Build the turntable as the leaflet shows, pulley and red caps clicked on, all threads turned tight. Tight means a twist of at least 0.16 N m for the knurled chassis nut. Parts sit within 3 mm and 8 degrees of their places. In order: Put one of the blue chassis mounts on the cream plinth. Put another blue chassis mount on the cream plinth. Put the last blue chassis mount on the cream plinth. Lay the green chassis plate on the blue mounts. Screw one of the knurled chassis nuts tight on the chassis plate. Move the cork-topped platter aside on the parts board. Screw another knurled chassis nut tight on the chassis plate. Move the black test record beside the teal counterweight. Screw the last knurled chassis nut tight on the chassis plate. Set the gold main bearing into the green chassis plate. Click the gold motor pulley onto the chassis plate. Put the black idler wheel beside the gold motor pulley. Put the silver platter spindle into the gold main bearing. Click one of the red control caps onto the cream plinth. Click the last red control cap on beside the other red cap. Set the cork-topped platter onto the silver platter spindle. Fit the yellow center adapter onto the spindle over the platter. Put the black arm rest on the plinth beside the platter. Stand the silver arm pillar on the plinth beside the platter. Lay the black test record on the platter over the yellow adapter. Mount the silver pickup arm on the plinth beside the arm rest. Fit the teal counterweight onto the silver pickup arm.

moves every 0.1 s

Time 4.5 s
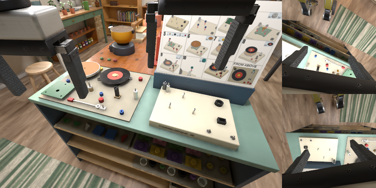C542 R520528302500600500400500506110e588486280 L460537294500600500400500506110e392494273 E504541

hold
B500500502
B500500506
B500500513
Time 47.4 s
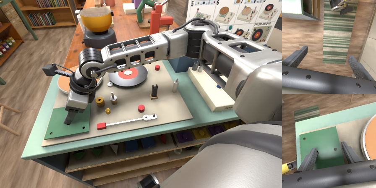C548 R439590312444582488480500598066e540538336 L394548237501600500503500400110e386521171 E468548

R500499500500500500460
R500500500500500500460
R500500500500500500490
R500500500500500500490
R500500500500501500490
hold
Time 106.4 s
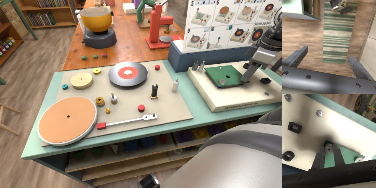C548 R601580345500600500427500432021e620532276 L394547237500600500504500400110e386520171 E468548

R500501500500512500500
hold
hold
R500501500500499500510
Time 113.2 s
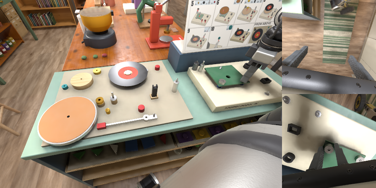C548 R601580345500600500438500422029e620532275 L394547237500600500504500400110e386520171 E468548

R500500500500444500500e500500500
R500500500500443500500
R499500500500443500500e500500500
R499500500500442500500
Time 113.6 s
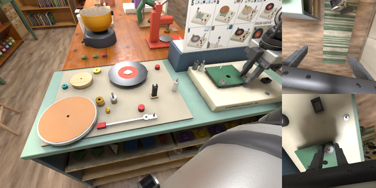C548 R601580345500600500520500402029e620531275 L394547237500600500504500400110e386520171 E468548

R500500500500442500500e500500499
R501500500500443500500
R500500500500443500500e500502499
R500500500500443500500
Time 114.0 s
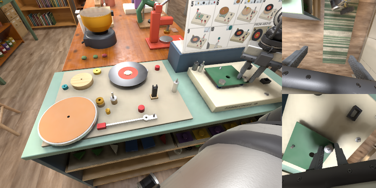C548 R601581345500600500588500452029e620532275 L394548237500600500504500400110e386520171 E468548

R500500500500443500500
R500500500500443500500e500500500
R500500501500442500500
R500500501500442500500e500501500
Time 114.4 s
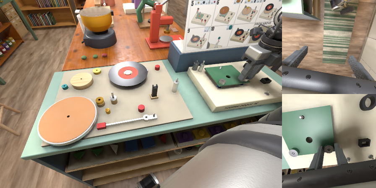C548 R601581345500600500593500537029e620531276 L394547237500600500504500400110e386520171 E468548

R500500500500443500500
R500500499500443500500e500500499
R500500500500443500500
R500500500500443500500e500499500
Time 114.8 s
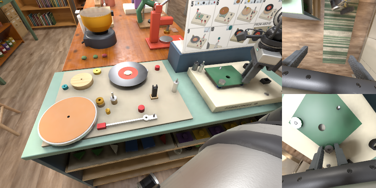C548 R601581345500600500532500595029e620531275 L394547237500600500504500400110e386520171 E468548

R500500500500442500500
R500500500500442500500e500502499
R500500500500443500500
R500500500499443500500
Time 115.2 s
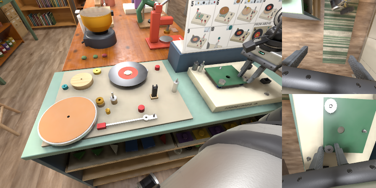C548 R601581345500600500448500585029e620531275 L394547237500600500504500400110e386520171 E468548

R500500500499443500500e500500500
R500500500500443500500
R500500500500443500500e500500500
R500500500500446500482
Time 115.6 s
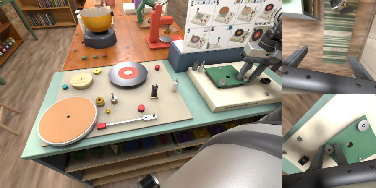C548 R601581345500600500401500516029e620530275 L394547237500600500504500400110e386520171 E468548

R500500500500466500500
R500500500500492500500
R500500500500523500500e500502500
R500500500500547500500
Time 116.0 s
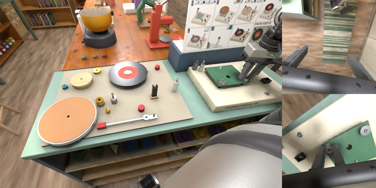C548 R601580345500600500402500522021e620530275 L394547237500600500504500400110e386520171 E468548

R500500500500556500500e500502499
R500500500500557500500
R500500500500557500500e500502499
R500500500500557500500
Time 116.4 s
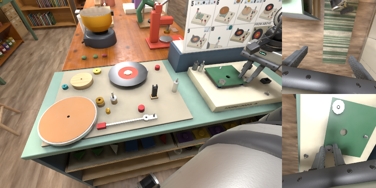C548 R601581345500600500453500588021e620531275 L394547237500600500504500400110e386520171 E468548

R500500500500558500500e500501500
R500500500500558500500
R500500500500557500500e500503499
R500500500500557500500
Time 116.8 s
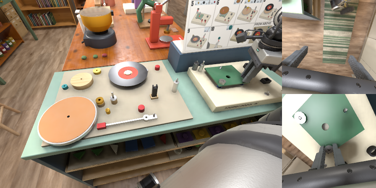C548 R601581345500600500538500593021e620531275 L394547237500600500504500400110e386520171 E468548

R500500500500557500500
R500500500500557500500e500501500
R500500500500558500500
R500500500500558500500e500503499
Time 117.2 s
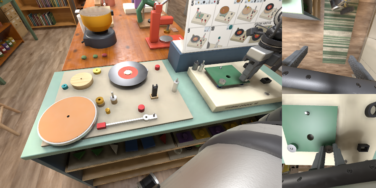C548 R601581345500600500595500530021e620531275 L394547237500600500504500400110e386520171 E468548

R500500500500557500500
R500500500500557500500
R500500500500558500500e500502499
R500500500500558500500
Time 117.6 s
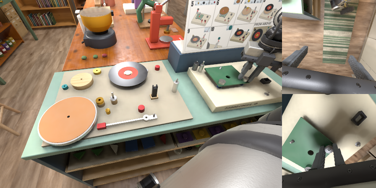C548 R601581345500600500584500446021e620532275 L394548237500600500504500400110e386520171 E468548

R500500500500557500500
R500500500500557500500e500501500
R500500500500557500500
R500500500500557500500e500503499
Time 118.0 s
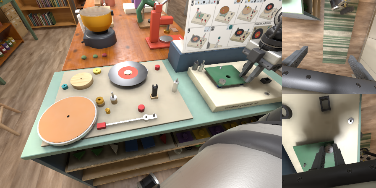C548 R601581345500600500514500401021e620531275 L394547237500600500504500400110e386520171 E468548

R500500500500558500500
R500500500500558500500e500500500
R500500500500557500500
R500500500500553500500e500503499
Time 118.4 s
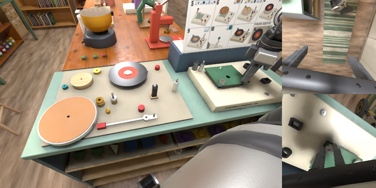C548 R601581345500600500434500425021e620532275 L394547237500600500504500400110e386520171 E468548

R500500500500533500500
R500500500500512500500
hold
hold
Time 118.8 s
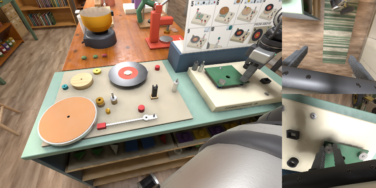C548 R601581345500600500420500440021e620533275 L394547237500600500504500400110e386520171 E468548

R500500500500500500510
R500500500500496500508
R500500500500476500500
R500500500500454500500e500500500
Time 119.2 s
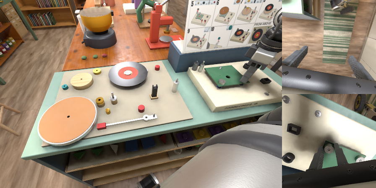C548 R601581345500600500438500422029e620532275 L394547237500600500504500400110e386520171 E468548

R500500500500444500500
R500500500500443500500
R500500500500443500500e500501499
R500500500500442500500
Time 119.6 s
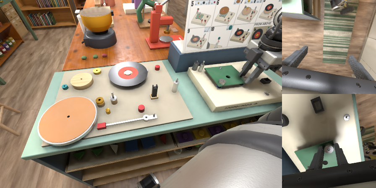C548 R601581345500600500520500402029e620532275 L394547237500600500504500400110e386520171 E468548

R500500500500442500500
R500500500500443500500e500500500
R500500500500443500500
R500500500500443500500e500500500
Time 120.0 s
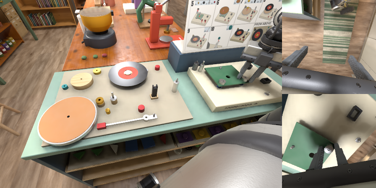C548 R601581345500600500588500452029e620531275 L394547237500600500504500400110e386520171 E468548

R500500500500443500500
R500500500500442500500e500502499
R500500500500442500500
R500500500500443500500
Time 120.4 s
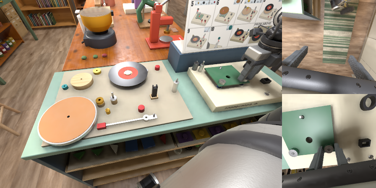C548 R601581345500600500593500537029e620531275 L394547237500600500504500400110e386520171 E468548

R500500500500443500500e500499500
R500500500500443501500
R500500500500443500500e500502499
R500500500500443500500
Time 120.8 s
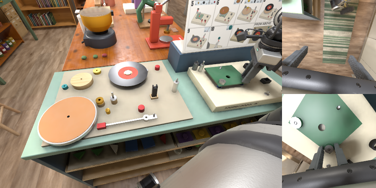C548 R601581345500600500532500595029e620531275 L394547237500600500504500400110e386520171 E468548

R500500500500442500500
R500500500500442500500e500499500
R500500500500443500500
R500500500500443500500e500501500
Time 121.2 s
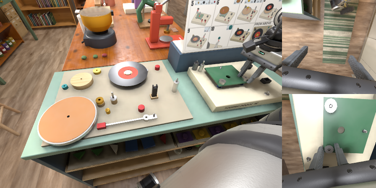C548 R601581345500600500448500585029e620530275 L394547237500600500504500400110e386520171 E468548

R500500500500443500500
R500499500500443500500e499501502
R500500500500443500500
R500501500500446500482e500500500
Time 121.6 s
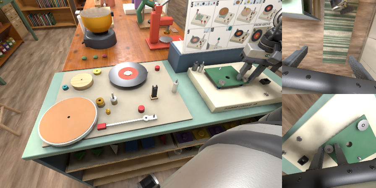C548 R601582345500600500401500516029e620531275 L394548237500600500504500400110e386520171 E468548

R500500499500466500500
R500499500500492500500
R500499500500523500500
R500499500500547500500e500500500
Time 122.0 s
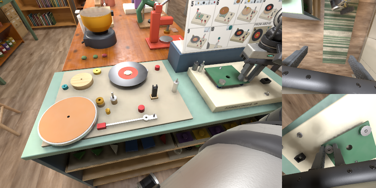C548 R601581345500600500402500521021e620530275 L394547237500600500504500400110e386520171 E468548

R500499500500556500500
R500499500500557500500e500501500
R500499500500557500500
R500499500500557500500e499502502
